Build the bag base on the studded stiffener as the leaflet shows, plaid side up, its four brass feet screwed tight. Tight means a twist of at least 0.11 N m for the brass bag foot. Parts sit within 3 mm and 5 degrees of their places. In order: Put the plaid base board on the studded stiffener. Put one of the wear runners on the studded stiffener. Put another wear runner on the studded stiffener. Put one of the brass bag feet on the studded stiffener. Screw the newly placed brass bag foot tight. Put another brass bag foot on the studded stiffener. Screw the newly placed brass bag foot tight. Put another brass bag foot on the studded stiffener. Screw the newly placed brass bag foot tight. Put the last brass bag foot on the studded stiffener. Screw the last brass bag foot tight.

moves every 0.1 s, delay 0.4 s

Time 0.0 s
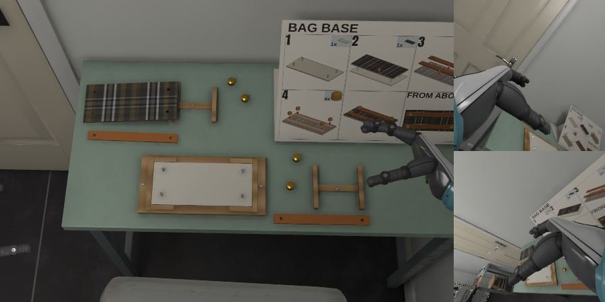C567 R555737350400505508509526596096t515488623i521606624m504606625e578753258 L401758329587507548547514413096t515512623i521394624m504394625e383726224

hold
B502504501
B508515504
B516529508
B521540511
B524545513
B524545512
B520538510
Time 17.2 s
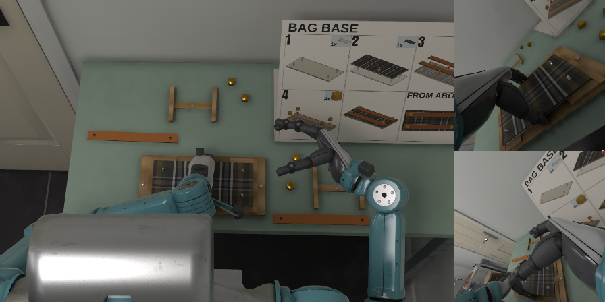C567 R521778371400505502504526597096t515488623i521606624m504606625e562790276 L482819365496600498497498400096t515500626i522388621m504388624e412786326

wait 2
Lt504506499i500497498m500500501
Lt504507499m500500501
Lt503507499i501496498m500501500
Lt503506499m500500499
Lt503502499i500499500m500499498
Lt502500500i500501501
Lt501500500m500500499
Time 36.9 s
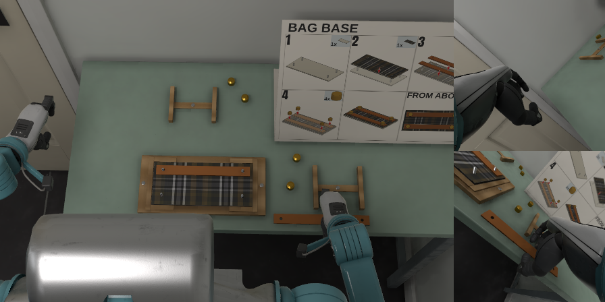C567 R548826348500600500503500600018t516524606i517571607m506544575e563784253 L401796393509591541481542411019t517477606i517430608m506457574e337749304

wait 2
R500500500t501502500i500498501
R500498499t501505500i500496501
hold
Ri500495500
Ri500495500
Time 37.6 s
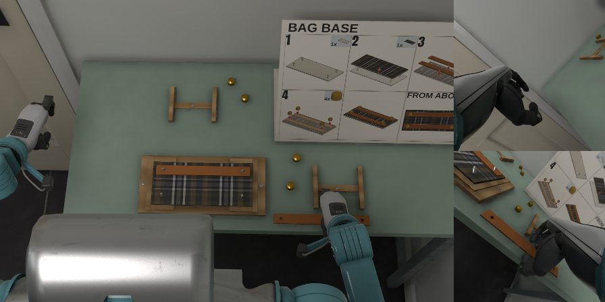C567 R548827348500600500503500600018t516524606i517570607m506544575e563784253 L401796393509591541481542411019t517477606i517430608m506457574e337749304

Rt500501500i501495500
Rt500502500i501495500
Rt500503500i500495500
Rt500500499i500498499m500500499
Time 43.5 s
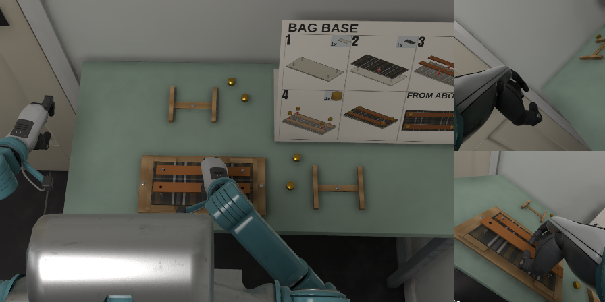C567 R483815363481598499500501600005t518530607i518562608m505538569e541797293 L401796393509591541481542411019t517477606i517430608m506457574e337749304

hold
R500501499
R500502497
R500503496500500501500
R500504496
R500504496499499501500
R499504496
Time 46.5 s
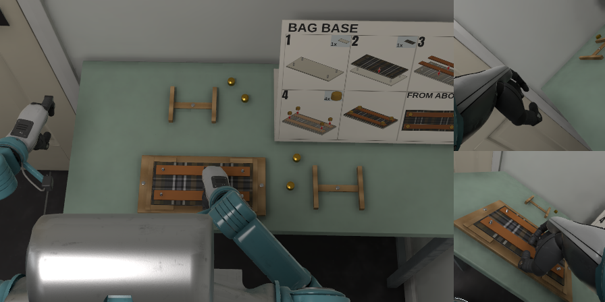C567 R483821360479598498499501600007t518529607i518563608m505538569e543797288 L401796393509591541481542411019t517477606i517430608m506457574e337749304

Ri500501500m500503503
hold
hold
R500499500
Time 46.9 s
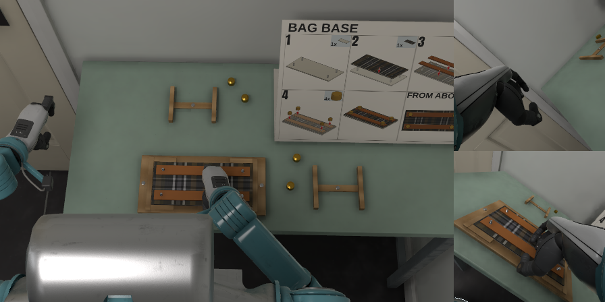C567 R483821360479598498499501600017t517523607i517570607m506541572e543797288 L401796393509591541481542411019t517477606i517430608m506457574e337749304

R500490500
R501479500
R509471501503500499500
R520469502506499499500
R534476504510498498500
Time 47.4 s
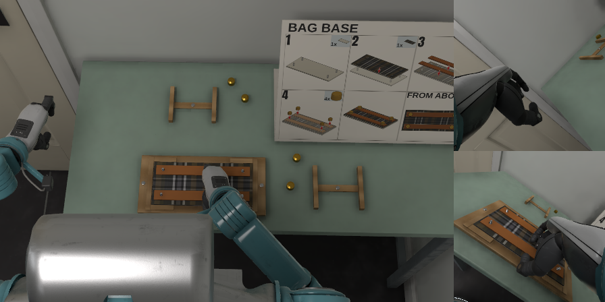C567 R483821360479598498499501600018t517523607i517571607m506543574e543797288 L401796393509591541481542411019t517477606i517430608m506457574e337749304

R545486505514497497500
R550494505514497496500
R550501506510496495500
R548509508501496494500e545472491
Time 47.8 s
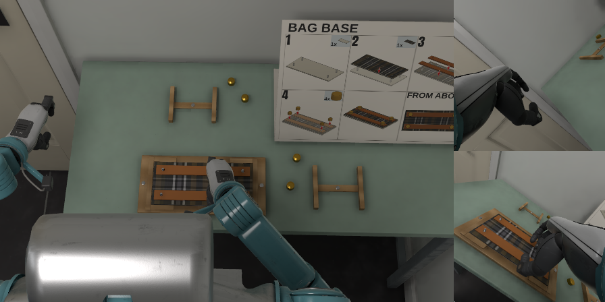C567 R487810361480598503498497600018t517523607i517571607m506543574e545796290 L401796393509591541481542411019t517477606i517430608m506457574e337749304

R547516509493497492500e538472505
R543519509490498492500
R537519508489498493500
R528515506491498494500
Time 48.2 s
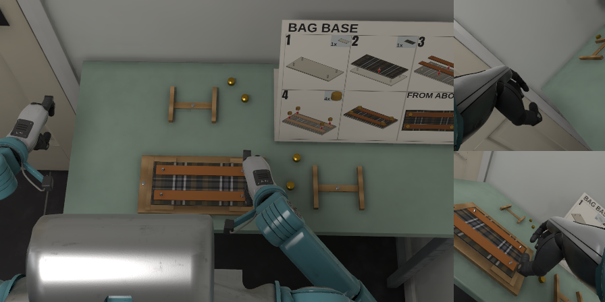C567 R507806364485597520492479597018t517523607i517571607m506543574e565788281 L401796393509591541481542411019t517477606i517430608m506457574e337749304

R519510504495499496500
R511507502497500498500
R507504501498500498500
R504502500
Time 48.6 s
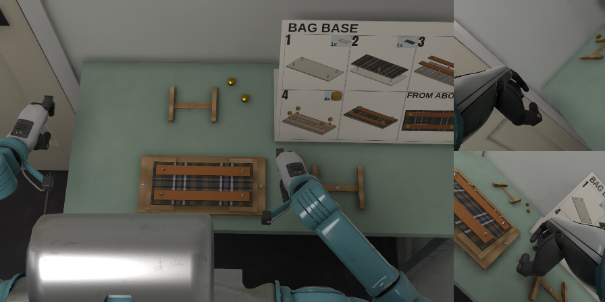C567 R526814367495600507487493599018t517523607i517571607m506543574e578778284 L401796393509591541481542411019t517477606i517430608m506457574e337749304

R502502500499500499500
hold
hold
R500500500
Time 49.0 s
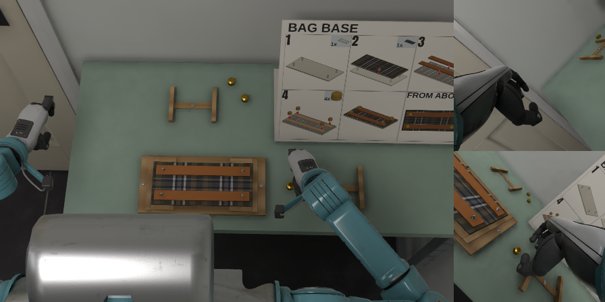C567 R532817367499600501485499599018t517523607i517571607m506543574e580776285 L401796393509591541481542411019t517477606i517430608m506457574e337749304

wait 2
R496508500
R492515499
R493517499
R496515500
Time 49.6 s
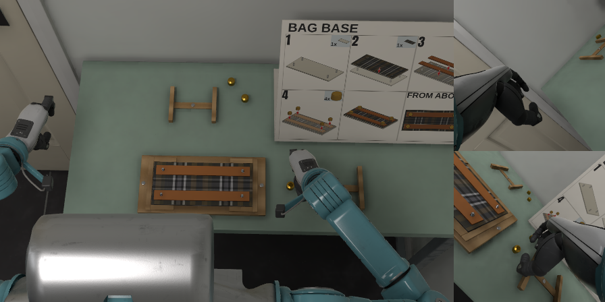C567 R533817367500600500485500599018t517523607i517571607m506543574e580776285 L401796393509591541481542411019t517477606i517430608m506457574e337749304

R499512500
R500507500
R500503500
R500501500
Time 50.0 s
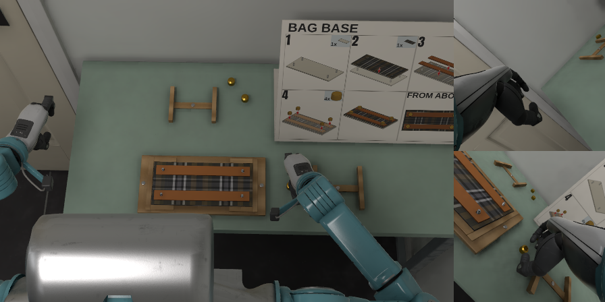C567 R530823367500600500485500599018t517523607i517571607m506543574e578778285 L401796393509591541481542411019t517477606i517430608m506457574e337749304

hold
hold
Rt500505500i500495501
hold
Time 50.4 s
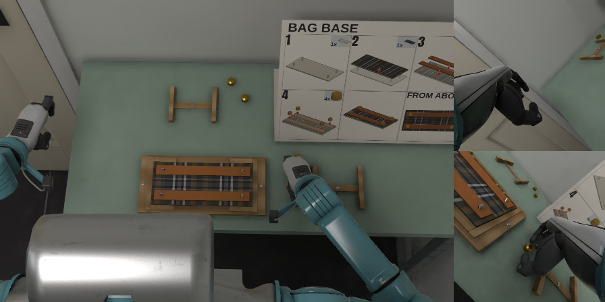C567 R530826367500600500485500599018t517523607i517571607m506543574e577779284 L401796393509591541481542411019t517477606i517430608m506457574e337749304

Ri500495500
Rt500502500i501494500
Ri501494500
Rt500502500i500495500
Rt500503500i500494500
Rt501504500i501494500
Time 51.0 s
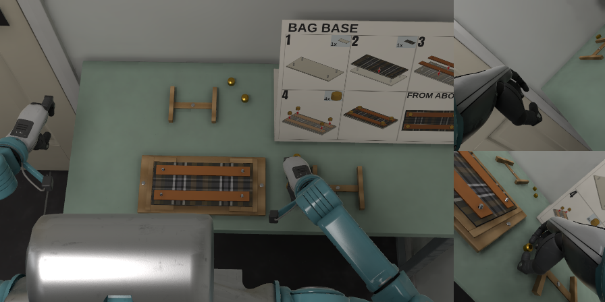C567 R530826367500600500485500599012t517527607i517566608m506543574e577779284 L401796393509591541481542411019t517477606i517430608m506457574e337749304

Rt500500499i500498499
Rt501502498i501497497m500500498
Rt500505497i501495496m500500497
Rt500506497m500500497
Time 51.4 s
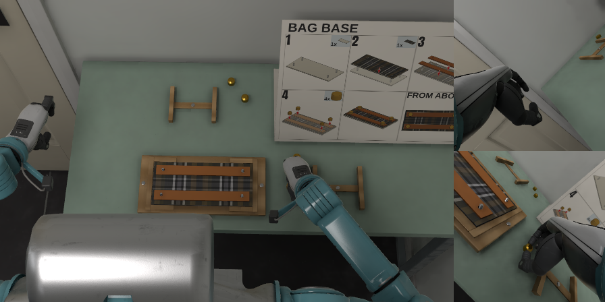C567 R530826367500600500485500599007t517530607i518560609m506543574e577779284 L401796393509591541481542411019t517477606i517430608m506457574e337749304

Rt500506498i501493497m500500497
Rm500500497
R500494500m500500497
R500483500m500500497
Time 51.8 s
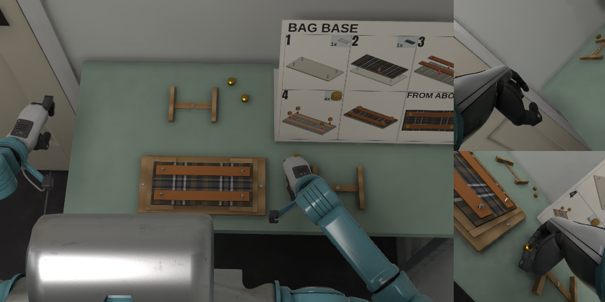C567 R530826367500600500485500599005t518531606i518559608m506543573e577779284 L401796393509591541481542411019t517477606i517430608m506457574e337749304

R498472501
R495467501500499500500m500500497
R489473503503495500500
R482485505507490500500m500500497
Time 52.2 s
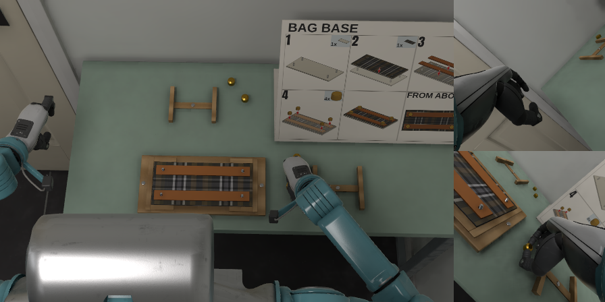C567 R530825367500600500485500599004t518532607i518559608m506543569e577779284 L401796393509591541481542411019t517477606i517430608m506457574e337749304

R475496507508486500500
R472502508508485500500
R470504509504485500500m500501499
R469504510497485500500
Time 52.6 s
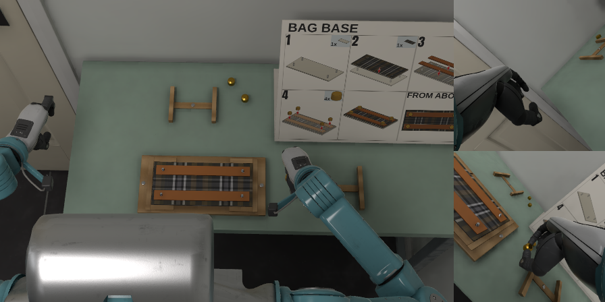C567 R528813368500600502483498598004t518532607i518559609m506543565e579777288 L401796393509591541481542411019t517477606i517430608m506457574e337749304

R473504511493486499500
R479503508493489499500
R485501505495493499500
R491501503497495500500
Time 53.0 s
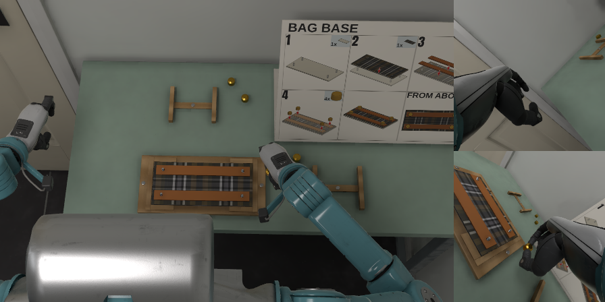C567 R516813372499599512462489592004t518532607i518559609m506544563e575779292 L401796393509591541481542411019t517477606i517430608m506457574e337749304

R495501502498497500500
R497501501
R498500501499499500500
hold
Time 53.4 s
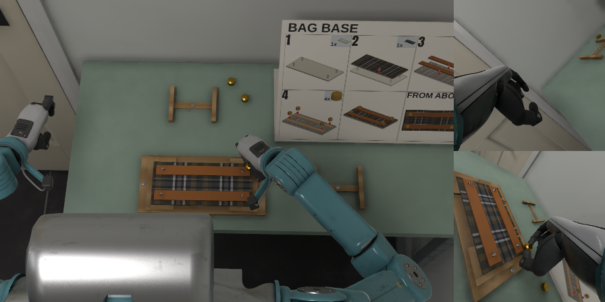C567 R507814375500600502447498585005t518532607i518559609m506544563e570780303 L401796393509591541481542411019t517477606i517430608m506457574e337749304

hold
R500500500
hold
hold
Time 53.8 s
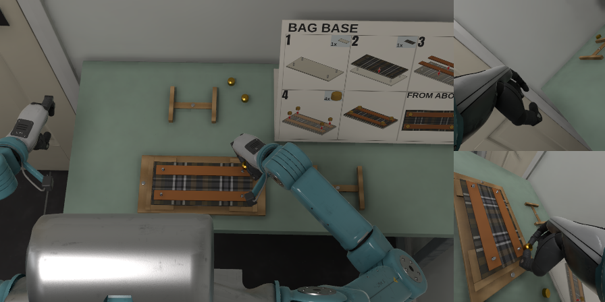C567 R505815376500600500445500583005t518532607i518559609m506544563e569780305 L401796393509591541481542411019t517477606i517430608m506457574e337749304

R499501499
R498503499
R497504499
R498504499
R498505498
R498505498
R498505499
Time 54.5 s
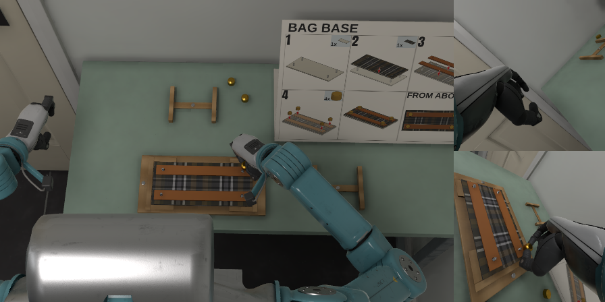C567 R505815375500600500445500583005t518532607i518559609m506544563e568780305 L401796393509591541481542411019t517477606i517430608m506457574e337749304

R499505500
R500506500
R500506500
R500504500
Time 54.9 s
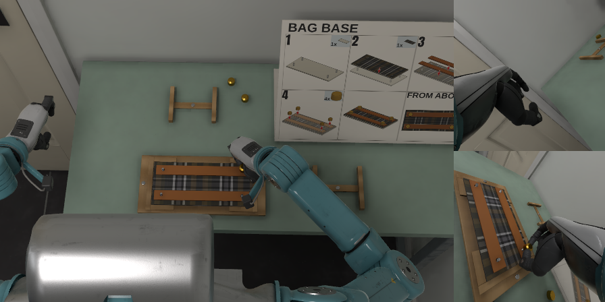C567 R504817375500600500445500583005t518532607i518559609m506544563e568781304 L401796393509591541481542411019t517477606i517430608m506457574e337749304

hold
R500500500
hold
hold
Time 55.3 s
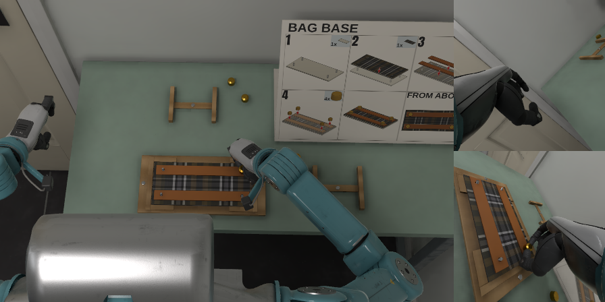C567 R503819375500600500445500583005t518532607i518559608m506544563e567782304 L401796393509591541481542411019t517477606i517430608m506457574e337749304

hold
Ri502492495m500501500
hold
Rt501504498i501497498m500500501
Rt501498500i500504500m500499502
Rt499498500m500499503
Rt495498500i504503500m500499503
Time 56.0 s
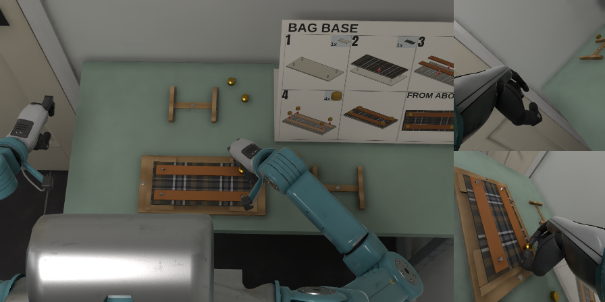C567 R503819375500600500445500583005t518532607i518559608m506545563e567782304 L401796393509591541481542411019t517477606i517430608m506457574e337749304

Rt491500500i508500500
Rt490502500i510497500m500500502
Rt493503500i507496500
Rt498505499i501494499m500500502
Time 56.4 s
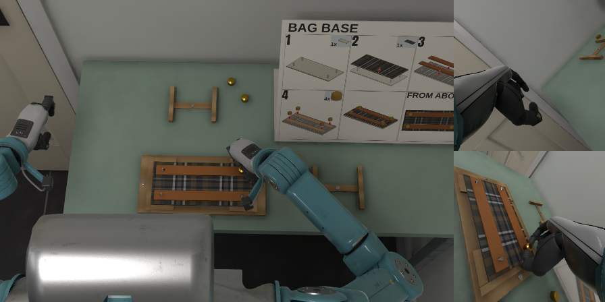C567 R503819375500600500445500583007t518531607i519562608m506544565e567782304 L401796393509591541481542411019t517477606i517430608m506457574e337749304

Rt503508499i496492498
Rt506509498i494490497
Rt506506498i495493497
Rt507505498
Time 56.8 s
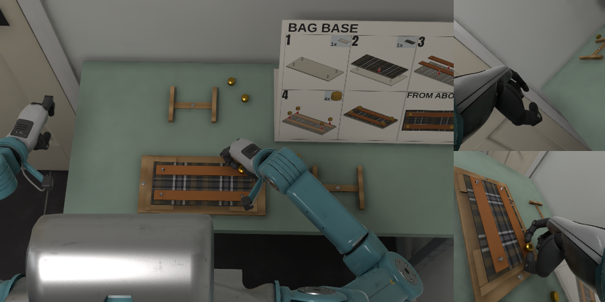C567 R503819375500600500445500583005t507532607i529561608m506544567e567782304 L401796393509591541481542411019t517477606i517430608m506457574e337749304

Rm500500501
Rt507506497i496493496
Rt508506497
Rt508507496i496493496
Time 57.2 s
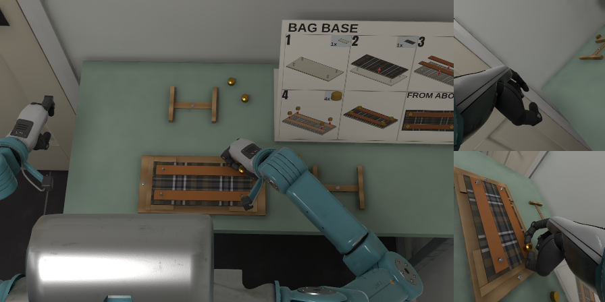C567 R503819375500600500445500583000t508535607i526557609m506544569e567782304 L401796393509591541481542411019t517477606i517430608m506457574e337749304

Rt507507496i496493496
Rt507508496
hold
Rt503499499i500501499
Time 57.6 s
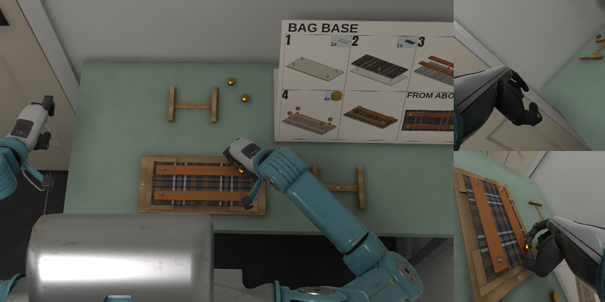C567 R503819375500600500445500583002t512533607i523558609m506544570e567782304 L401796393509591541481542411019t517477606i517430608m506457574e337749304

Rt502498499i500504499
R499500499t501497499
Rt498498500i502503500
Rt492500500i506500500
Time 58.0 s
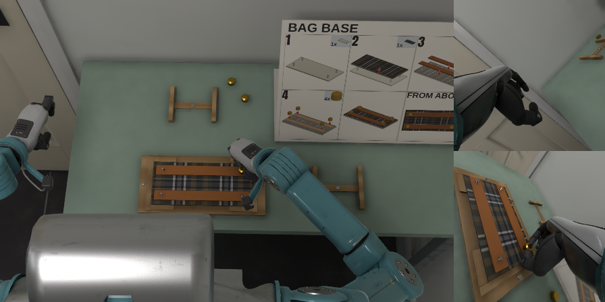C567 R504819375500600500445500583004t517532607i518560609m506544570e567782304 L401796393509591541481542411019t517477606i517430608m506457574e337749304

Rt489502500i510497500
Rt489503500i509496500
Rt495504500i504495500
Rt501507499i498493498
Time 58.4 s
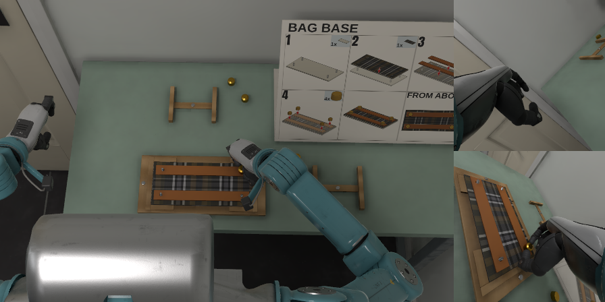C567 R503819375500600500445500583009t518530606i518564608m506544570e567782304 L401796393509591541481542411019t517477606i517430608m506457574e337749304

Rt506509498i495490497
Rt507507498i495492497
hold
Rt507505497
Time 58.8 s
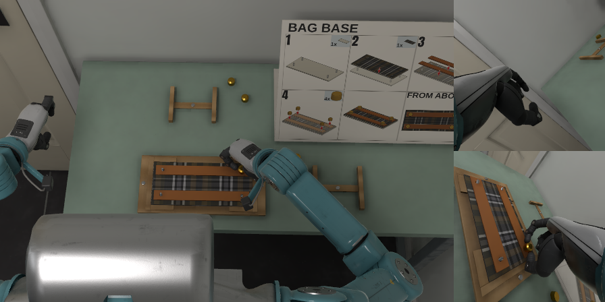C567 R503819375500600500445500583004t506532607i529560609m506544570e567782304 L401796393509591541481542411019t517477606i517430608m506457574e337749304

Rt507506497i495493496
Rt508506497
Rt508507496i495493495
Rt508507496i496493495
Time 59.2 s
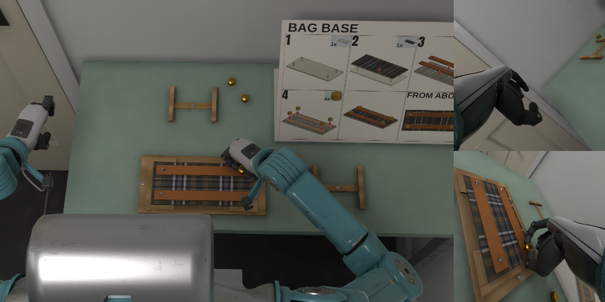C567 R503819375500600500445500583000t509535607i527557609m506544570e567782304 L401796393509591541481542411019t517477606i517430608m506457574e337749304

Rt507507496
Ri499492496
Rt502499500i499499500
Rt501498500i499502500
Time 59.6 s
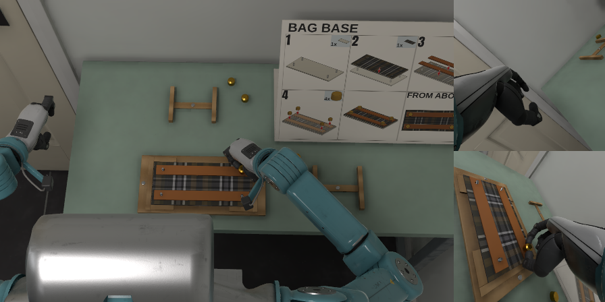C567 R503819375500600500445500583003t513533607i523559610m506544570e567782304 L401796393509591541481542411019t517477606i517430608m506457574e337749304

Rt501497499i499504499
Rt499498499i500503499
Rt495499500i505501500
Rt490501500i509498500
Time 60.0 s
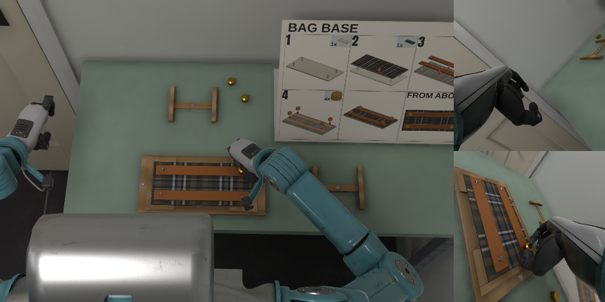C567 R503819375500600500445500583004t518532607i518560609m506544570e567782304 L401796393509591541481542411019t517477606i517430608m506457574e337749304

Rt489502500i511496500
Rt492503500i506495499
Rt499506500i501494499
Rt504509498i495492497
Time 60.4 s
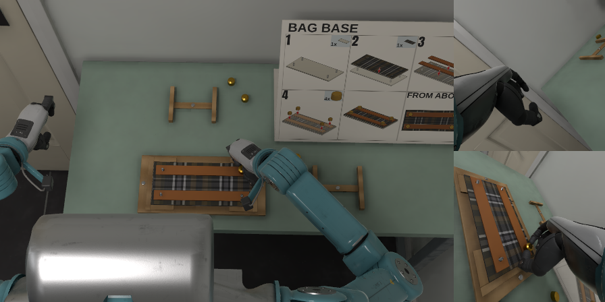C567 R503819375500600500445500583009t517530606i519564609m506544570e567782304 L401796393509591541481542411019t517477606i517430608m506457574e337749304

Rt506510498i494491497
Rt506506498
Rt507505498i496493497
Rt507505497i496493496
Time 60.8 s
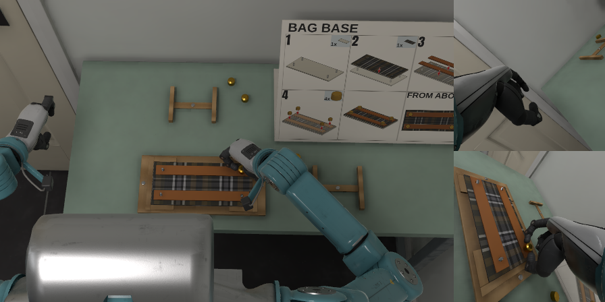C567 R503819375500600500445500583003t507533607i529558608m506544570e567782304 L401796393509591541481542411019t517477606i517430608m506457574e337749304

Rt507506496
Rt507506496i496493495
Rt507507496i496493495
Rt507507496
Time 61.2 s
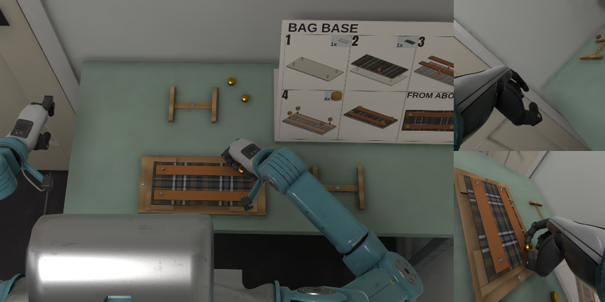C567 R503819375500600500444500583001t509535607i526558609m506544570e567782304 L401796393509591541481542411019t517477606i517430608m506457574e337749304

Rt506507496i498492496
Rt506508496
Rt502499499i499501499
Rt502497499i500504499
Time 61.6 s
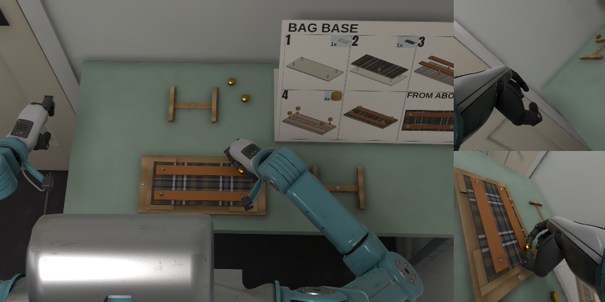C567 R503819375500600500445500583003t514533607i521560609m506544570e567782304 L401796393509591541481542411019t517477606i517430608m506457574e337749304

Rt500497500
Rt497498500i503502500
Rt491500500i507499500
Rt488502500i510497500
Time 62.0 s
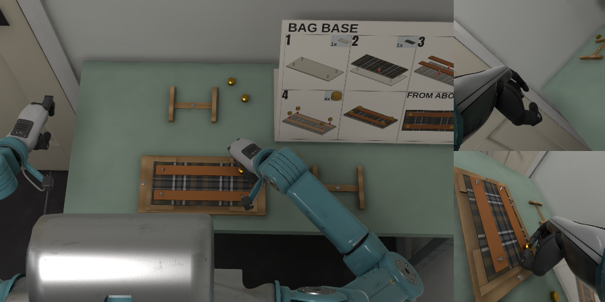C567 R504819375500600500445500583004t519532607i518560609m506544570e567782304 L401796393509591541481542411019t517477606i517430608m506457574e337749304

Rt490503500i508496500
Rt496505500i503494499
Rt503508499i498492498
Rt507510498i495491497
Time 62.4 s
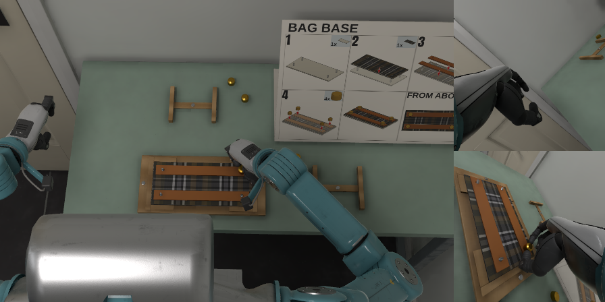C567 R503819375500600500445500583009t515530606i521564609m506544570e567782304 L401796393509591541481542411019t517477606i517430608m506457574e337749304

Rt507506498i495493497
hold
Rt507505497
Rt507506497i495493496
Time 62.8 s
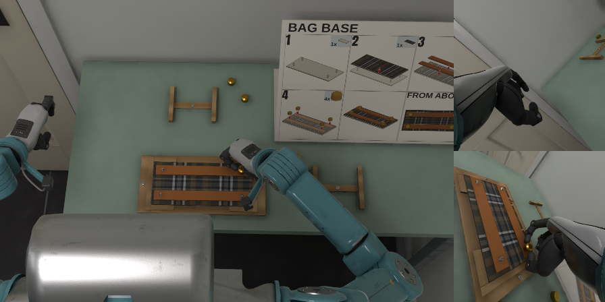C567 R503819375500600500445500583001t507535606i528557608m506544570e567782304 L401796393509591541481542411019t517477606i517430608m506457574e337749304

Rt508506497
Rt508507496i495493496
Rt507507496
Rt506508496i497492496
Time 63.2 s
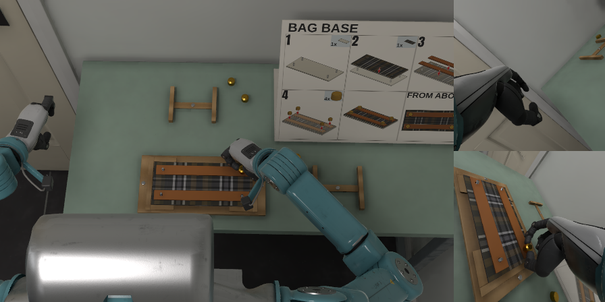C567 R503819375500600500445500583001t510534607i526558609m506544570e567782304 L401796393509591541481542411019t517477606i517430608m506457574e337749304

Rt505508496
Rt502499499i499500499
Rt502498499i500503499
Rt501497499i500504499
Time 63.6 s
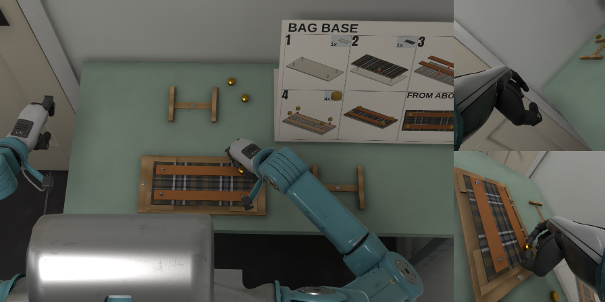C567 R503819375500600500445500583003t516533607i520560609m506544570e567782304 L401796393509591541481542411019t517477606i517430608m506457574e337749304

Rt498498500i501503500
R500500500t493500500i506501500
Rt489501501i510498500
Rt489502500i510496500
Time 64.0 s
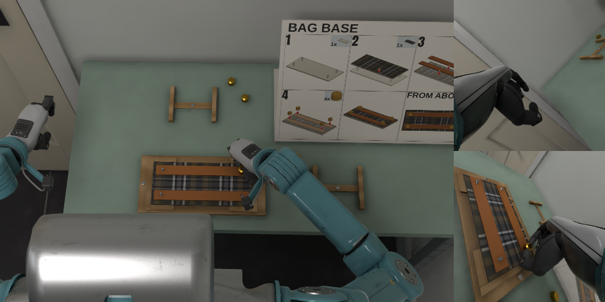C567 R503819375500600500445500583006t519531607i518561609m506544570e567782304 L401796393509591541481542411019t517477606i517430608m506457574e337749304

Rt494503500i505495499
Rt500506499i499493498
Rt505509498i495491497
Rt506510498i494491497
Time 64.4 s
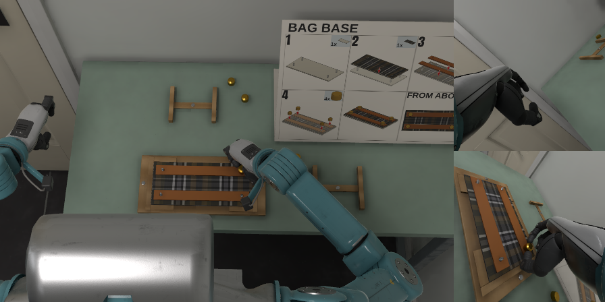C567 R503819375500600500444500583008t513530606i524564609m506544570e567782304 L401796393509591541481542411019t517477606i517430608m506457574e337749304

Rt506506498
Rt507506498i496493497
Rt507505497i496493496
Rt508506497i496493496
